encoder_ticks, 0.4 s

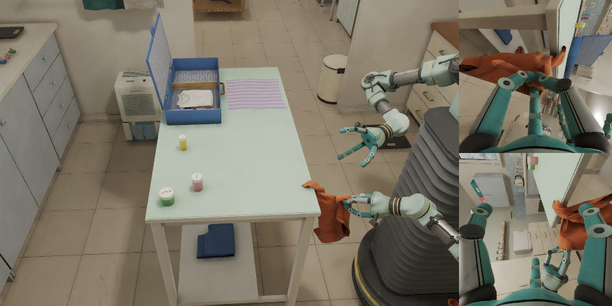R joints 47 43 -93 138 -9 -84 -41, 464 -69 951, 90 41 -17, -34 39 -85, 142, tips 0 -82 146, 71 41 146, -71 41 147. L joints 30 45 -70 121 3 -49 -76, 482 82 830, 75 -50 -43, 59 21 78, 2, tips 0 7 148, 8 -5 148, -9 -7 148. Torso joints 376. Base. Camera 944 952 1855, -2 -75 -66, -100 4 -1
2587,2538,994,3616,1946,1088,1578,142,0,-82,146,71,41,146,-71,41,147,2389,2559,1246,3430,2084,1493,1181,2,0,7,148,8,-5,148,-9,-7,148,376,0,0,2048

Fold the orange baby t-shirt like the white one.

2587,2538,994,3617,1947,1088,1578,142,0,-82,146,72,41,146,-72,42,146,2549,2573,1222,3534,2381,1295,1178,48,0,-27,123,-29,17,111,30,17,110,376,0,0,2048
